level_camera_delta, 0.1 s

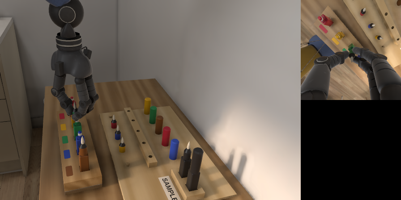R -185 381 623, 0 100 0, 91 0 -42, 7, tips 0 -16 177, 15 14 177, -15 14 179. Camera 517, 3 47 88, 100 -6 0

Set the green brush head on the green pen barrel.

R499513500500500500493t500502499i500497499m500499500
